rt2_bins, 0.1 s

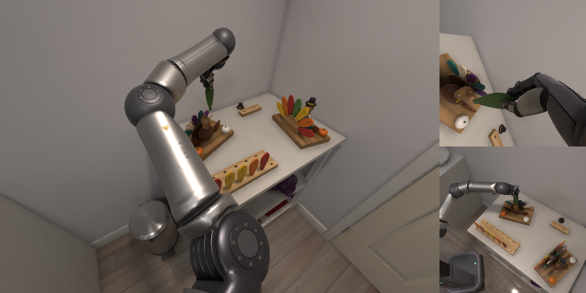R 241 -690 1149, -12 -23 -97, 85 -52 1, 1, tips 12 32 104, 20 46 106, 5 45 105, -9 36 46. Base. Head -78 45. Camera 67 -82 1454, 15 -69 -71, -98 -21 0

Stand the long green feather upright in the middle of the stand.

0 143 123 120 128 128 131 255 128 128 128 128 128 128 128 128 128 128 128 128 128 128 128 128 128
